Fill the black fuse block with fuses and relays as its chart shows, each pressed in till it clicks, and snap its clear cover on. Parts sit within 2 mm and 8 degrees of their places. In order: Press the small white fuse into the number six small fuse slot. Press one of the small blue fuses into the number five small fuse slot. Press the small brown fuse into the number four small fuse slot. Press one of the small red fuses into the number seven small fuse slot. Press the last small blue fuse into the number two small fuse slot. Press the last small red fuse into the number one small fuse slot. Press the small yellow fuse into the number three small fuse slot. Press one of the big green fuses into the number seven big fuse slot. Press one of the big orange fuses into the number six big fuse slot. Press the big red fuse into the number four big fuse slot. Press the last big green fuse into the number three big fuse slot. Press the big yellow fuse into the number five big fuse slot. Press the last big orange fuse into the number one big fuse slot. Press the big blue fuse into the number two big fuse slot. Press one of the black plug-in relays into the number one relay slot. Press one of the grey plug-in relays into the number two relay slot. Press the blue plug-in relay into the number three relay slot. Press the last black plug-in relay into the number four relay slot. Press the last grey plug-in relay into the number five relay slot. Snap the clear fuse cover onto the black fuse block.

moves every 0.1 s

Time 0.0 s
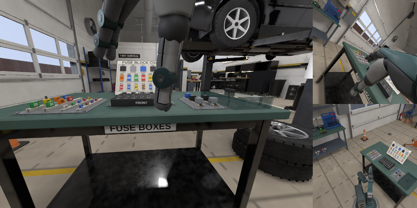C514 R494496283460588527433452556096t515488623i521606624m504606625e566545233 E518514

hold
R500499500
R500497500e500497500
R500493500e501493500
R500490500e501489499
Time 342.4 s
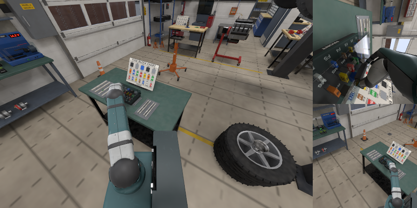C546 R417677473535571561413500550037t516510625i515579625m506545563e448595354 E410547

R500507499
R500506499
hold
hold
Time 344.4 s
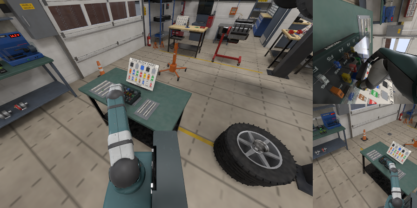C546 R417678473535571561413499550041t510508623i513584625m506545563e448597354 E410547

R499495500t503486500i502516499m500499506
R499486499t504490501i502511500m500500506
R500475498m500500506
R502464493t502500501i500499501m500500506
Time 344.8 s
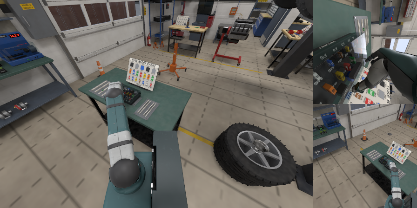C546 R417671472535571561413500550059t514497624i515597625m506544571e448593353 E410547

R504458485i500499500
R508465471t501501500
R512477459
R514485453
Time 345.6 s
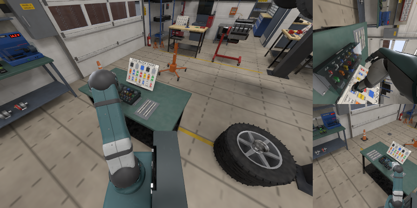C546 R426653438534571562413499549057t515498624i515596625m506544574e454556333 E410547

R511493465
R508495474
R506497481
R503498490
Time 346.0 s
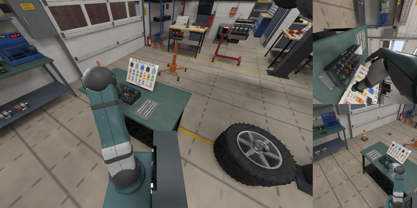C546 R429650428534571561413499549057t515498624i515596625m506544574e457549325 E410547

hold
hold
hold
hold
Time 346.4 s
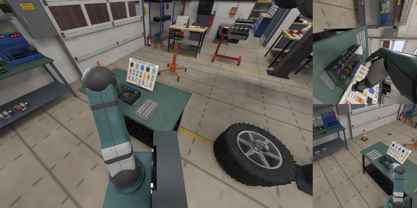C546 R429650428534571561413499549057t515498624i515596625m506544574e457548324 E410547

hold
hold
hold
hold
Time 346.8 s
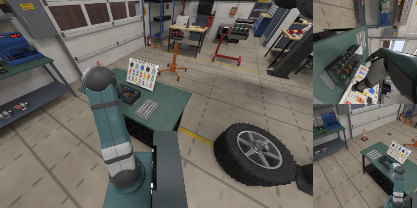C546 R429650428534571561413499549057t515498624i515596625m506544574e457548324 E410547

hold
hold
hold
hold
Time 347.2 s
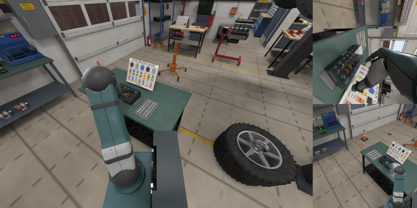C546 R429650428534571561413499549057t515498624i515596625m506544574e457548324 E410547

done
